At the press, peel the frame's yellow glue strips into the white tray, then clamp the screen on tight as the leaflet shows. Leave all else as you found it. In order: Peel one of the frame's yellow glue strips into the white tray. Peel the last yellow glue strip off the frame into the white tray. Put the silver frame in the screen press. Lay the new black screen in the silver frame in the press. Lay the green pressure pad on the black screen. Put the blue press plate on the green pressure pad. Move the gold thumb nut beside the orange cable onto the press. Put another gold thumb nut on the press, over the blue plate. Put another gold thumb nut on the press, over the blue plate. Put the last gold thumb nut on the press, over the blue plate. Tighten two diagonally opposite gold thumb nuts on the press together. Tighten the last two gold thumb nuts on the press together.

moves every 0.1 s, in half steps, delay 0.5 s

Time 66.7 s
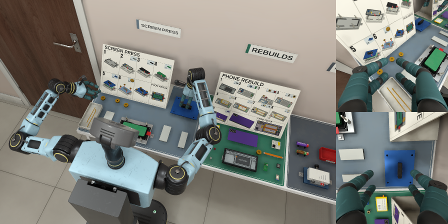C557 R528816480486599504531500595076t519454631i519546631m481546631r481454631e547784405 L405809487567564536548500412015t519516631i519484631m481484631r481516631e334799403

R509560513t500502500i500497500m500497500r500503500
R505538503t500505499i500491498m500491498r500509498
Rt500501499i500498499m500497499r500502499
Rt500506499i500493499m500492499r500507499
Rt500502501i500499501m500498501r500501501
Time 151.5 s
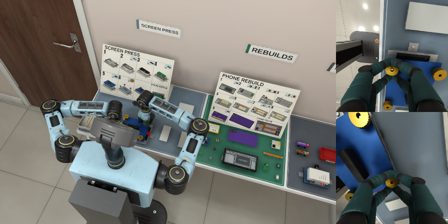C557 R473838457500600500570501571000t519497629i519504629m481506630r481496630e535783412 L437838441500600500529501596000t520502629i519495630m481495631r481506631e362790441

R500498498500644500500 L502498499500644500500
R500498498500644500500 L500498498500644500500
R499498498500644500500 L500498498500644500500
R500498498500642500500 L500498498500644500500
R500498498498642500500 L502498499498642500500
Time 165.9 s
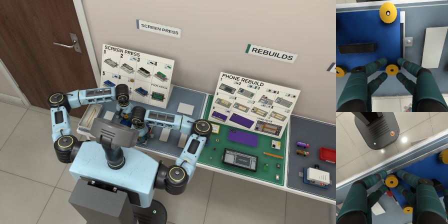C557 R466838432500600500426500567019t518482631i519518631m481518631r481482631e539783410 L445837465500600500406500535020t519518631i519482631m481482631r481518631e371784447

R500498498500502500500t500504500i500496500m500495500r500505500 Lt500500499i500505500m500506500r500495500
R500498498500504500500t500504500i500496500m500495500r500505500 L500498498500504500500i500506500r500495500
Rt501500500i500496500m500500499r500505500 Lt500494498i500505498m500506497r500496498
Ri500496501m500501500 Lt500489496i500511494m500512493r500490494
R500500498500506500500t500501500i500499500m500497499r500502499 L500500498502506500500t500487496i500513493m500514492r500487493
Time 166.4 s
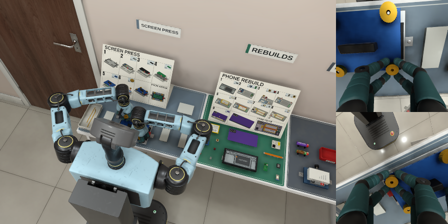C557 R466838432500600500426500568008t518488631i519512631m481511631r481489631e539783410 L445838466500600500406500535005t519510632i519489631m481490631r481511631e371784447

R500500498500528500500t500506498i500493497m500490497r500509496 L500498498502528500500
R500500498500554500500t500511495i500487492m500483492r500516491 L500498498500554500500
R500500498500590500500t500513494i500482490m500479489r500520489 L500498498500590500500t499493496i500511494m500514493r500486493
R500498498500616500500 L500498498500616500500t499494497m500513494r500487494e500486502
R501498496500634500500i500486492 L500498498500634500500t499493497i500512494m500514493r500486494
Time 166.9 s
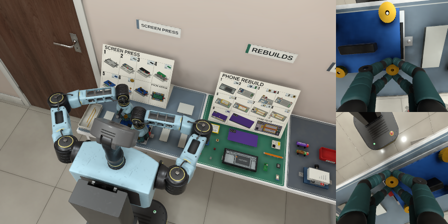C557 R466838432500600500428500569001t519490631i519508631m481509631r481493632e539783410 L445838465500600500407500537000t519506631i519493631m481494631r481507631e371784447

R499498496500640502500 L500498498500640500500t499492496i500514493m500516492r500484492
R499498496501642502500 L500498498500642500500t499491495i500516491m500517490r500483491
R499498498500644500500 L500498498500644500500t499490495i500517491m500518490r500482490
R499498498500644500500 L502498499500644500500
R499498498500644500500 L502498499500644500500
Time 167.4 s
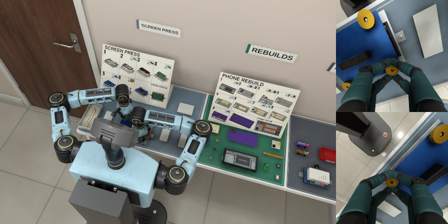C557 R466838432500600500464500593000t519495629i519503629m481504630r481497630e539784410 L445838465500600500432500573000t519502629i519495630m481495630r481507630e370783447

R499498498502642500500e495524495 L502498499500644498500
R500498498500642500500 L500498498500644498500i500518490
R500498498500644500500 L500498498500644498500
R500498498500644500500 L500498498502642500500
R499498498502644500500 L500498498502642500500
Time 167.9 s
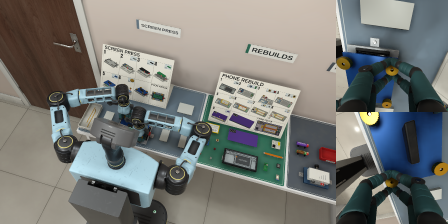C557 R466838432500600500561500579000t519496629i519503629m481504630r481497630e539787410 L445838465500600500527500596000t519501629i519494630m481496631r481506630e370781447

R499498498502644500500e500502500 L502498499502644500500
R500498498500644500500 L502498499500644500500
R500498498500642500500 L500496498500644500500
R500498498500642500500e498506500 L500496498500642500500e501488502
R500498498500642500500e501492502 L500498498500644500500
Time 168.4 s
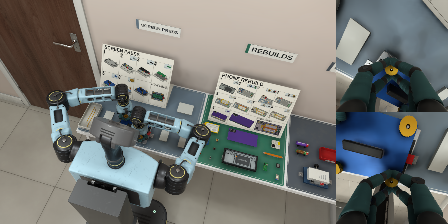C557 R466838432500600500599500487000t519496629i519503629m481504630r481497630e538792409 L445838466500600500597500525000t519501629i519494631m481496631r481506630e370780447

R500498498500644500500 L500498498500644500500
R500498498500644500500 L502498499500644500500
R500498498500644500500e500500500 L502496499500642500500
R500498498500644502500e502494500 L502496499500642500500
R500498498500644502500 L500496498500644500500
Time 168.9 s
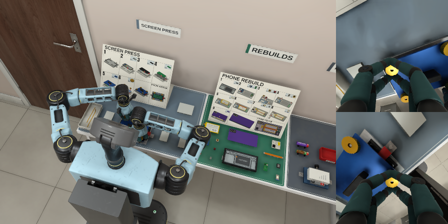C557 R466838432500600500539500408000t519496629i519503629m481504630r481497630e538794408 L445838465500600500571500430000t519501629i519494631m481496631r481506630e370779447

R500498498500636502500 L501498496500636500500
R500498498500598500500 L501498496500598500500m500518490
hold
hold
Rt499505498i500491496m500488494r500511495 Lt500494497i500512494m500513494r500487494
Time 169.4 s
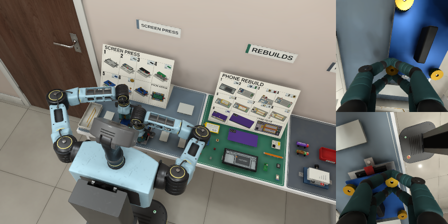C557 R466838432500600500441500420000t519496629i519503629m481504630r481497630e538793408 L445838466500600500475500403000t519501630i519494631m481496631r481506630e370778448

hold
hold
Rt499504498i500493496m500490495r500509495 Lt499496498i500511495m500511495r500489495
R500498498500494500500t500498500i500501499m500498498r500501498 L502498499500494500500t499503499i500503497m500503497r500496497
R500498498500470500500t500492501i500509501m500507500r500492500 L502498499500472500500t499511501i500494500m500494500r500505500
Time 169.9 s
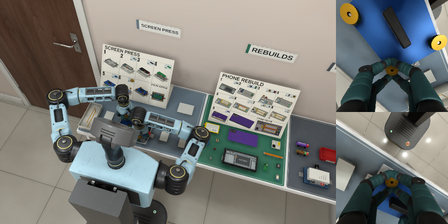C557 R466838432500600500404500471000t519496629i519503629m481504630r481497630e538795408 L445838466500600500423500437000t519501630i519494631m481496631r481506630e370778448

R500498498500440500500t500490502i500512502m500511501r500488501 L500498498500442500500t499513502i500491501m500490501r500508501
R500496498500406500500t499490502i500512503m500512502r500488502 L501496496500406500500t499513502i500489502m500491501r500507501
R500498498500382500500i500510502m500510501r500490501 L499498496500380500500t500509501m500492500r500506501
R500498498500366500500t500498500i500504501m500504501r500496501 L500498498500364500500t500503500i500497500m500497500e500502500
R500500498500360500500i500501500m500501500r500499500 L500500498500360500500t500499500r500501500
R500498498502356500500t500501500i500498500m500499500r500502500 L500498498500358500500
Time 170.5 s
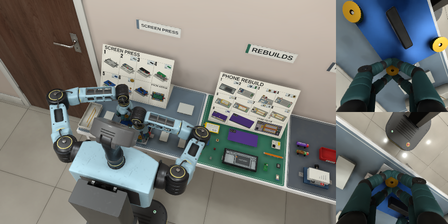C557 R466838432500600500407500462000t519492630i519506629m481506630r481494630e538794408 L445838466500600500428500430000t519507630i519493630m481493630r481509630e371778448

R500500498502356500500 L500498498500358500500t500498500
R501498496502356500500m500499500 L500498498500356500500
R501500496500358498500m500499500 L500500498500356500500
R500498498500358498500 L500500498500356500500e502502500
R500498498500358500500 L500500498502356500500
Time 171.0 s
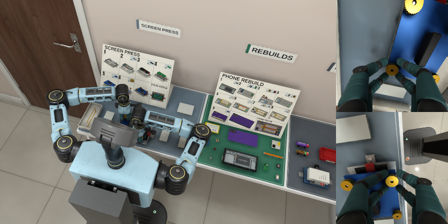C557 R466838432500600500470500405016t519485631i519516631m481516631r481484631e538790409 L445838466500600500508500400015t518516631i519485631m481485631r481515631e371778448

R500498498500356500500 L500498498502358500500
R502498499502356500500 L499498496500358500500
R500500498502356500500 L501498496500358500500
R500500498500358500500 L500498498500356500500
R500500498500358500500 L500498498500356500500
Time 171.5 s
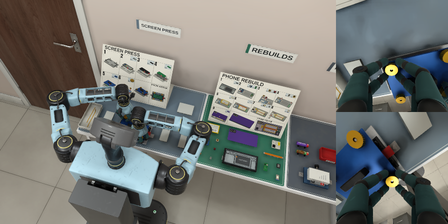C557 R466838432500600500559500419013t518485631i519515631m481515631r481486631e539786410 L445838466500600500585499448013t518515631i519485631m481485631r481515631e370780447

R500498498500358500500 L500500498500356500500e502502500
R500498498500356500500 L500500498500356500500
R500498498500356500500 L500498498500358500500
R501500496500356500500 L500498498500358500500
R500500498500358500500 L500498498500358500500
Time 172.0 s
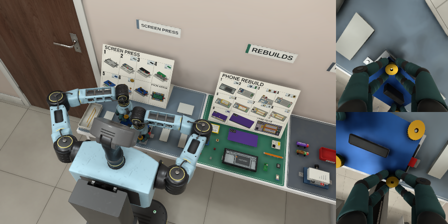C557 R466838432500600500598500521013t518485631i519515631m481515631r481486631e539783410 L445838466500600500583499556013t518515631i519485631m481485631r481515631e370781447

R500500498502358500500 L500500498500356500500
R500498498502358500500 L500500498500356500500
R500498498500356500500 L500498498500356500500e502502500
R500498498500364500500 L500498498500364500500
R500500498500402500500 L501498496500404500500
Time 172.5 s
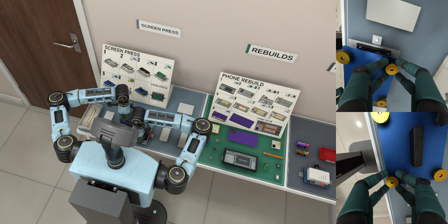C557 R466838432500600500532500595013t518485631i519514631m481515631r481486631e539780411 L445837466500600501494499600013t518515631i519485631m481485631r481515631e370782447

L500498498500448500500
hold
R500498498500496500500 L500500498
hold
hold
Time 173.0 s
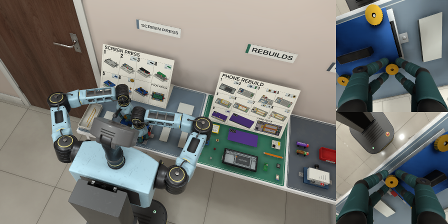C557 R466838432500600500436500577013t518485631i519514631m481515631r481486631e539778411 L445838466500600501412500547013t518515631i519485631m481485631r481515631e371783447

hold
Rt500506500i500494500m500495500r500505500 Lt500495500i500504500m500506500r500494500
R501500496 L499500498
R501502496500502498500t500506500i500494500m500495500r500505500 L499500498500502500500t500495500i500504500
Rt500506500i500494500m500495500r500506500 Lt500495500i500504500m500506500r500494500
R500500498500504500500t500505500i500495500m500495500r500500499 L501500496500504500500t500500499i500504500m500506500r500494500
R500500498500510500500m500494500 L501498496500510500500t500501500i500504501
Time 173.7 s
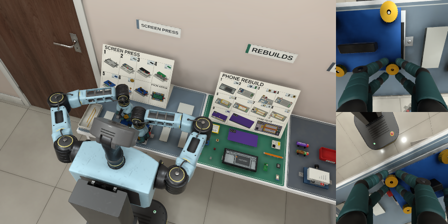C557 R466838432500600500426500567013t518485631i519514631m481515631r481486631e539778411 L445838466500600500406500534013t518515631i519485631m481485631r481515631e371783447

R500500498500530500500t500504498i500494497m500495497r500506497 L501498496500530500500i500505500m500500499
R500500498500556500500t500508495i500488493m500489494r500514494 L500498498500556500500t500499500i500501500m500503499r500497499
R500498498500590500500t500509495i500486492m500487493r500516494 L500500498500590500500t500494498i500508496m500511495r500489495
R500498498500616500500t500510495i500486493 L500500498500616500500t500489495i500514492m500517492r500483491
R500498498502634500500i500486493m500487493r500514494 L500498498500634500500r500482491
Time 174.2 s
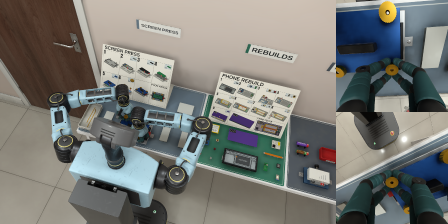C557 R466838432500600500427500568000t518493632i519508632m481510631r481491632e539778411 L445838466500600500406500535003t518509632i519490631m481491632r481508631e370783447

R500498498502640500500t500511495i500484492m500485493r500515493 L500498498500640500500t500491496i500515492m500517491r500481490
R500498498502642500500t500512494i500482490m500483491r500517491 L500498498500642500500t500491496i500516492m500519490r500479489
R500498498500644500500t500513494i500481490r500517491 L500498498500644498500t500491495i500516491m500519489r500478488
R500498498500644502500 L500498498500644498500m500519489e501486502
R500498498500644500500 L500498498500644500500
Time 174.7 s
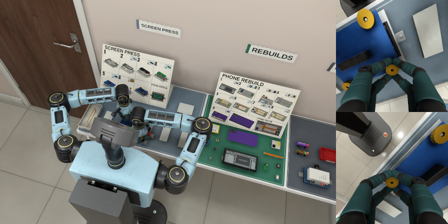C557 R466838432500600500464500593000t519494631i519506631m481506630r481494630e539779411 L445838465500600500432500573000t519507630i519494631m481495631r481507632e370783447

R500498498500644500500 L500496498502644500500
R500498498500644500500 L500496498502644500500
R500498498500644500500 L501496496500644500500
R500498498502642500500 L501498496500642500500
R500498498500642500500 L502496499500642500500r500481489
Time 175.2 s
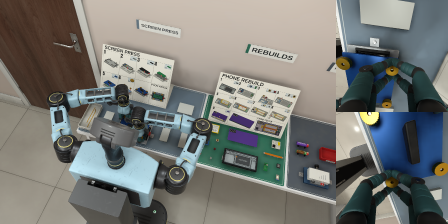C557 R466838432500600500561500579000t519495631i519505631m481506631r481495630e539781411 L444838465501600500527500596000t519504628i519497629m481496631r481506632e370782447

R500498498500644500500 L502496499500642498500t499493497
R500498498500644500500 L502496499500644498500
R500498498500644500500 L500498498500644498500
R500498498500642500500 L500498498502644500500e502492500
R500498498500644500500m500482490e497520497 L500496498502644500500
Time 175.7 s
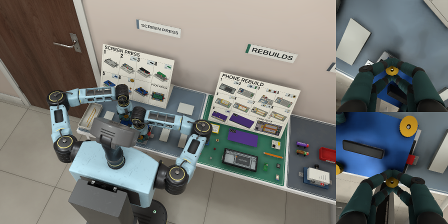C557 R466838432500600500599500487000t519495631i519505631m481506631r481495630e539784410 L444838465500600500597500525000t519504628i519497629m481497630r481504631e370780447

R500498498500644500500 L501496496500644500500e503486503
R501498496500644500500 L501496496500644500500
R501498496500642500500 L500496498500642500500
R499498496500642500500 L501496496500642500500
R499498498500644500500 L501496496500642500500
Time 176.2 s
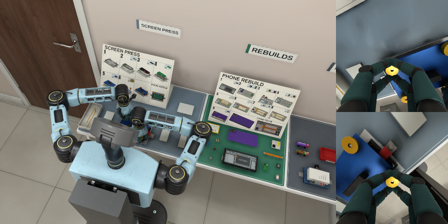C557 R466838432500600500539500408000t519495631i519505631m481506631r481495630e539787410 L444838466500600500571500430000t519503628i519496629m481498630r481504631e370780447

R500498498500636500500 L501496496500636500500
R500496498500598500500 L501496496500598500500
L501496496500554500500
hold
hold
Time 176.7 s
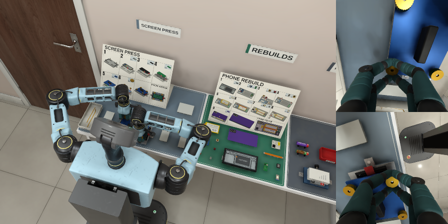C557 R466838432500600500441500420000t519495631i519505631m481506630r481495630e538791409 L444838466500600500475500403000t519503628i519497629m481498630r481504631e370778448

hold
hold
Rt499511494i500484491m500485492r500514492 L501496496500498500500t500495498i500512494m500515492r500484491
R500498498500494500500t499503497i500494496m500494496r500505497 L501496496500492500500t500501500i500503498m500504497r500494496
R500498498500470500500t500494499i500505499m500504499r500494500 L501496496500470500500t500509502i500493501m500492500r500506499
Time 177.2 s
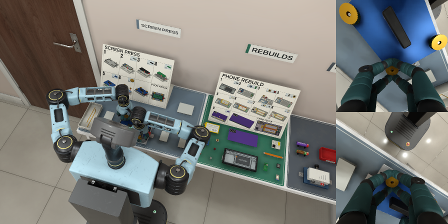C557 R466838432500600500404500471000t519495631i519505631m481506630r481495630e538794408 L445838466500600500422500437000t519503628i519496629m481498630r481504631e370778448

R500498498502440500500t500491500i500509500m500508500r500490501 L501496496500440500500t499511503i500489502m500488501r500511500
R500496498502406500500i500509501m500508501 L501496496500406500500t499512503i500487502m500487501r500513501
R500498498500380500500i500508501 L500498498500380500500i500489502m500489501r500512501
R500500498500366500500i500504501 L500500498500364500500t500502500i500494501m500494501r500506501e502500500
R500500498500360500500i500501500 L500500500500358500500i500499500m500499500r500501500
R501500496500358500500 L500500498500356500500i500502500m500502500r500498500
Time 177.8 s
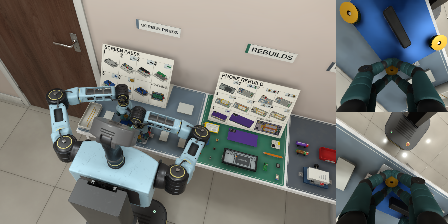C557 R466838432500600500406500467000t519493630i519506630m481507630r481494630e538794408 L445838466500600500425500434000t519505629i519496629m481496630r481504630e370778448

R501498496500356500500 L500500498500358500500t500499500
R501498496500356500500 L501498496500358500500
R500498498500356500500 L500498498500358500500
R500498498502356500500 L500498498500356500500
R500500498500358500500 L500500498500356502500
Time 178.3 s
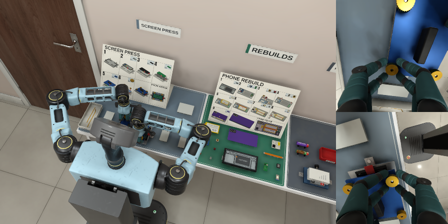C557 R466838432500600500460500408014t519485631i519515631m481515631r481485631e538790409 L445838465500600500498500400016t518516631i519483631m481483631r481517631e370778448

R500498498500358500500 L500500498500356502500
R500498498500358500500 L500498498500358502500e502502500
R500498498502356500500 L500498498502358500500
R500500498502356500500 L501498496500358500500
R500500498500356500500 L501498496500356500500
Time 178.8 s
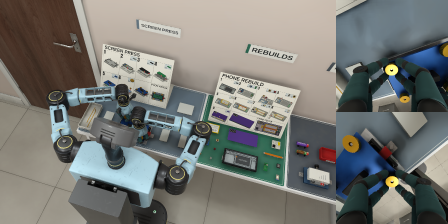C557 R466838432500600500559500420014t519485631i519515631m481515631r481485631e539786410 L445838466501600500585499448013t518515631i519485631m481485631r481515631e370780447

R500500498500358500500 L500498498500356500500
R500498498500358500500 L500500498500356502500e502504500
R500498498500358500500 L500500498500356502500
R500498498500356500500 L500498498500358500500
R500498498500356500500 L500498498500358500500
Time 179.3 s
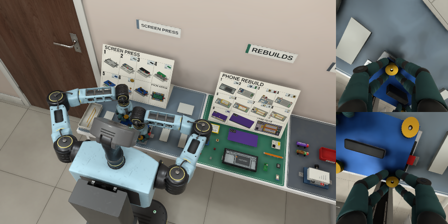C557 R466838432500600500599500510014t519485631i519515631m481515631r481485631e539783410 L445838466500600500588500547013t518515631i519485631m481485631r481515631e370781447

R500498498500356500500 L500498498500358500500
R500500498500358500500 L500500498500356500500
R502500499500358500500 L500498498500356500500e502502500
R500500498500364500500 L500498498500364500500
R500498498500402500500 L501498496500402500500
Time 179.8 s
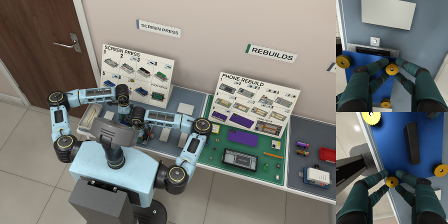C557 R466838432500600500542500591014t519485631i519515631m481515631r481485631e539780411 L445838465500600500504500600013t518515631i519485631m481485631r481515631e370782447

hold
R501498496500482500500
R501500496 L499500498
hold
hold
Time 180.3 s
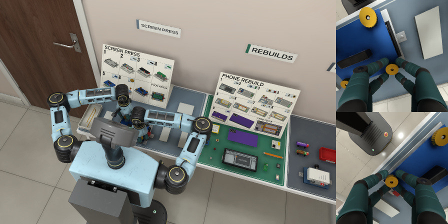C557 R466838432500600500443500582014t519485631i519515631m481515631r481485631e539778411 L445838466500600500416500555013t518515631i519485631m481485631r481515631e370783447

R500500498t500504500i500495500m500495500r500505500 L500500498t500495500i500505500m500504500r500495500
hold
R500500498500502500500t500504500i500495500r500505500 L500500498500502500500t500495500i500505500m500505500
Rt500504500i500495500m500495500r500505500 L500500498t500495500i500505500m500505500r500495500
R500500498500504500500t500504500i500495500m500495500r500505500 L500500498500504500500t500495500i500505500m500505500r500495500
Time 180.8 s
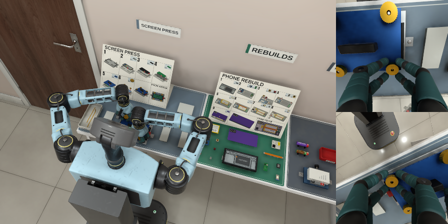C557 R466838432500600500426500567014t519485631i519515631m481515631r481485631e539778411 L445838465500600500406500534013t518515631i519485631m481485631r481515631e370783447

R500500498500510500500t500504500i500495500m500495500r500505500 L500500498500510500500t500500499i500505500m500505500r500495500
R500500498500530500500t500504500i500496500m500501500r500505500 L500498498500530500500t500498499i500502499m500502499r500498499
R500500498500556500500t500503499i500495498m500495498r500506498 L500498498500556500500t500493497i500509496m500509496r500491496
R500500498500590500500t500508497i500488494m500486494r500513494 L500498498500590500500t500488496i500514493m500514493r500486493
R500500498502616500500t500509495i500485492m500483492r500515492 L500498498500616500500t500490496i500514493
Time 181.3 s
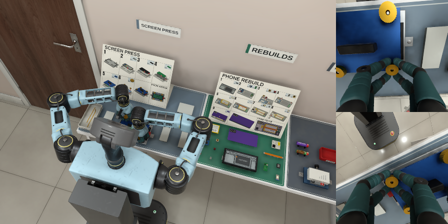C557 R466838432500600500427500568003t519490631i519509631m481510631r481490631e539778411 L445838465500600500406500535002t518509631i519491631m481491631r481509631e370783447

R500498498502634500500t500510495m500484492r500515492 L500498498500634500500t500491496i500515493m500513494r500486493
R500498498500640500500t500510495i500484492m500483492r500517491 L500498498500640500500t500490495i500517491m500514492r500484492
R500498498500642500500t499511494i500482490m500481490r500518490 L500498498500642500500t499489495i500519490m500516492r500483491
R500498498500644500500t499512494r500519489 L500498498500644500500t499489494i500520489m500517491r500482490e501488502
R500498498500644500500 L500498498500644498500
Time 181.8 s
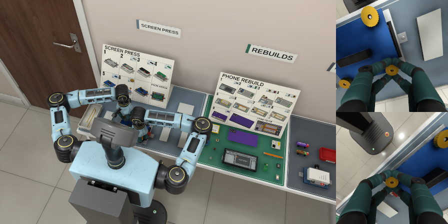C557 R466838432500600500456500590000t519494631i519506631m481507631r481495631e539778411 L445838466500600500425500566000t519505631i519493631m481494630r481506631e370783447

R500498498502644500500i500481490 L500498498500644498500
R500498498502644500500 L500498498500644498500
R499498498500644500500 L500498498502644500500
R500498498500644500500 L500498498502642500500
R500498498500642500500 L500498498502642500500
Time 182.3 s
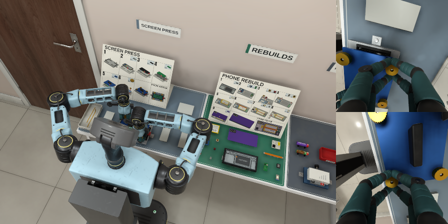C557 R466838432500600500553500585000t519494630i519505631m481506631r481495631e539780411 L445838466500600499517501599000t519504630i519493631m481495630r481506631e370782447

R500498498500642500500 L500498498500642498500
R499498498500644500500 L500498498500644498500
R500498498500644500500 L500498498500644500500e501488502
R500498498500644500500 L500496498500644500500
R500498498500642500500 L500496498500644500500
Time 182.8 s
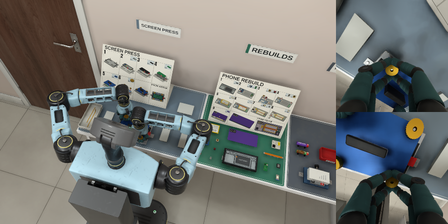C557 R466838432500600500600500508000t519494630i519505631m481506631r481495631e539783410 L445838466500600500589500545000t519504630i519493631m481495630r481506631e371781447

R500498498500644500500 L500496498500644500500
R500498498500644500500 L500498498500644500500
R500498498500644500500 L500498498500642500500
R500498498500642500500 L500498498500642500500
R500498498500642500500 L500496498500644500500
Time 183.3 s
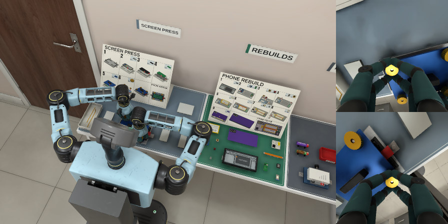C557 R466838432500600500548500412000t519494630i519505631m481506631r481495631e539786410 L445838465500600500578500437000t519504630i519493631m481495630r481506631e370779447

R500498498500644500500 L500496498500644500500
R500498498500636500500 L500496498498636500500e500492500
R500498498500598500500e493518496 L500498498498596500500
L500498498500552500500
hold
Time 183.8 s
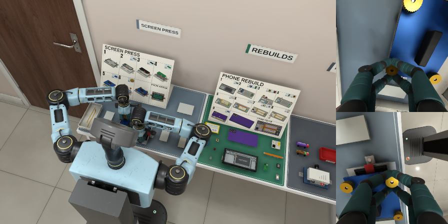C557 R466838432500600500449500414000t519494630i519505631m481506631r481495631e539790409 L444838466500600500486500401000t519504630i519493631m481495630r481506631e370779448

R500498498500504500500t500508496i500487493m500486493r500513493 Lt500493497i500514493m500511494r500487494
hold
hold
Rt500507497i500489494m500488494r500512494 Lt499494497i500512494m500509495r500489494
R500498498500494500500t500501499i500497497m500496497r500503497 L500498498500494500500t499500499i500504497m500502498r500496497
